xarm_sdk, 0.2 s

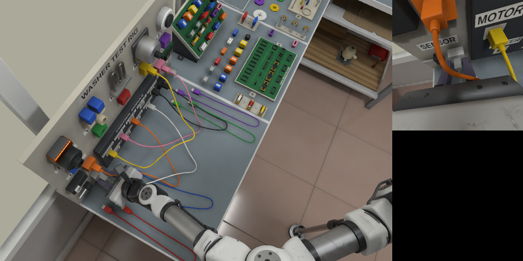R 864 418 82, 79 22 -57, 27 -96 0, 26. Camera 544 465 1095, 21 -34 -92, -72 -69 9
arm.set_servo_cartesian([863.8, 418.3, 81.9, -179.9, -55.2, 15.4])
arm.set_gripper_position(199)

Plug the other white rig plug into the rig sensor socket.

arm.set_servo_cartesian([860.7, 418.4, 82.0, -180.0, -55.0, 15.5])
